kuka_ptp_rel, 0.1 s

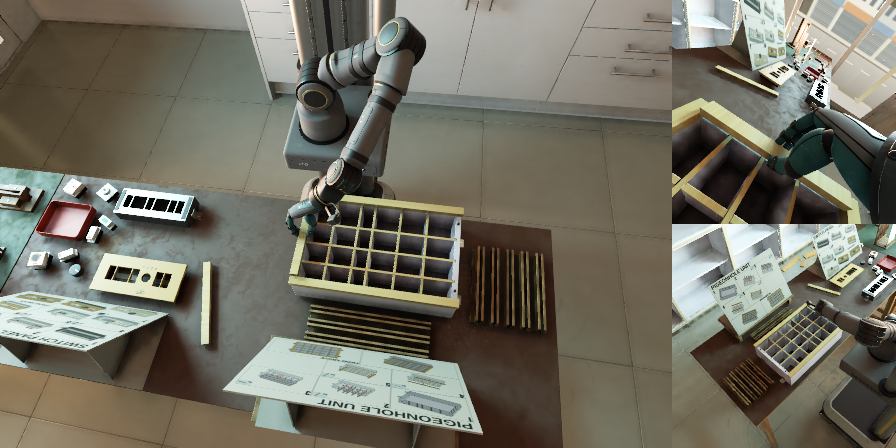R joints -92 52 -80 128 16 39 102, 417 11 105, 30 -1 -95, -1 -100 1, 15, tips 13 25 104, 17 53 105, 3 53 105. Torso joints 544. Base. Camera 877 252 1079, -45 -15 -88, -17 98 -8

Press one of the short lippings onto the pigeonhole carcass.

PTP_REL {A1 0.27, A2 0.16, A3 0.42, A4 0.01, A5 0.19, A6 -0.28, A7 0.08}
GRIP(0.8)
